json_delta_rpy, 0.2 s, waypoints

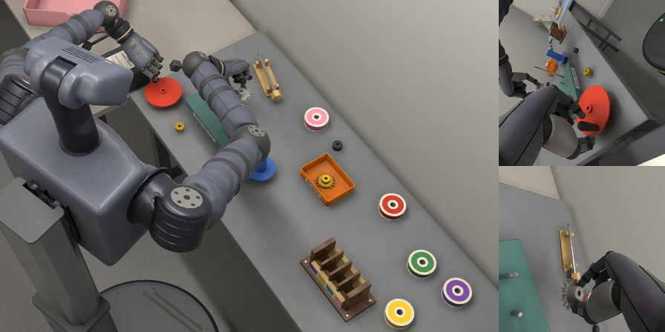R 617 67 117, 11 -40 -91, 98 19 3, 10, tips 15 29 124, 16 62 125, 7 45 63, -10 43 56, -22 42 51. L 535 332 65, 30 -18 -94, 28 96 -9, 17, tips 15 -24 125, 15 -70 126, 7 -44 74, -10 -40 66, -21 -39 60. Base. Camera -386 -749 1732, 43 33 -84, 62 -79 0

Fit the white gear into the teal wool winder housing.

{"right": {"position": {"x": -36.5, "y": 21.6, "z": -22.6}, "rotation": {"roll": -0.2, "pitch": 0.2, "yaw": 2.6}, "grip": 0.00, "thumb": {"thumb_x": 1.9, "thumb_y": 15.5, "thumb_z": -4.5}, "index": {"index_x": 2.3, "index_y": -15.3, "index_z": -5.6}, "middle": {"middle_x": 0.0, "middle_y": -0.4, "middle_z": 0.0}, "ring": {"ring_x": -0.3, "ring_y": -0.5, "ring_z": -0.2}, "little": {"little_x": 0.4, "little_y": 0.0, "little_z": -0.1}}, "left": {"position": {"x": -0.4, "y": -0.5, "z": 0.3}, "thumb": {"thumb_x": -0.1, "thumb_y": 0.5, "thumb_z": 0.0}, "index": {"index_x": 0.1, "index_y": -0.5, "index_z": -0.1}, "middle": {"middle_x": -0.1, "middle_y": -0.4, "middle_z": -0.5}, "ring": {"ring_x": -0.1, "ring_y": 0.2, "ring_z": -0.6}, "little": {"little_x": 0.4, "little_y": 0.0, "little_z": 0.0}}}
